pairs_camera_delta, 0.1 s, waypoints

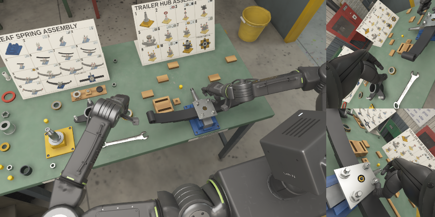R 201 -44 1028, -9 43 90, -69 -68 26, 14, tips 14 21 90, 14 58 92, 6 36 62, -8 34 55, -18 33 50. L -137 14 850, -3 48 88, -13 87 -48, 6, tips 12 -26 104, 13 -52 105, 5 -36 63, -8 -34 56, -18 -33 50. Base. Camera 988, 3 -48 -88

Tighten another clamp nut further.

R: position x=-4 y=+2 z=-17 rotation rx=+0.0 ry=+0.2 rz=+0.1 grip=-1 thumb thumb_x=-1 thumb_y=+0 thumb_z=+0 index index_x=+0 index_y=+0 index_z=+0 middle middle_x=+0 middle_y=+1 middle_z=-1 ring ring_x=+0 ring_y=+0 ring_z=+1 little little_x=+0 little_y=+0 little_z=+0 | L: position x=+0 y=+0 z=-1 rotation rx=-0.1 ry=+0.3 rz=+0.4 grip=-1 thumb thumb_x=+0 thumb_y=+0 thumb_z=+0 index index_x=+0 index_y=-1 index_z=+0 middle middle_x=+0 middle_y=+0 middle_z=-1 ring ring_x=+0 ring_y=+0 ring_z=-1 little little_x=+0 little_y=+0 little_z=+0 | base forward=+0 left=+0 turn_left=+0.0
